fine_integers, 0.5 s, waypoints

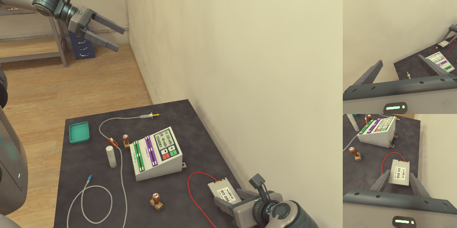R 643 -277 65, 7 71 -70, 99 -10 0, 69. L 521 317 384, 79 -35 -50, -46 -88 -11, 128. Base. Camera 304 -548 708, 36 70 -62, 89 -46 0
64301,-27674,6477,-18605,-16754,-7751,6883,52073,31732,38385,25044,-7052,14914,12800,0,0,0

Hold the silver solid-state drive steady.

63695,-32761,4774,-18620,-16762,-7717,5920,52087,31727,38384,25057,-7057,14920,12800,3,1,0
